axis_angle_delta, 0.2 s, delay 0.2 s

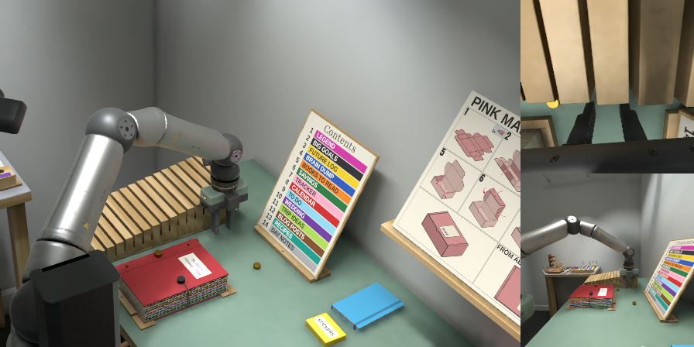R 333 -562 32, 0 1 -100, 3 -100 -1, 30. Camera -1069 356 1282, 68 -49 -54, -56 -83 6

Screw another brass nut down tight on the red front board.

position: -1.7 1.6 1.9; rotation: -0.99 0.12 -0.07 0.1
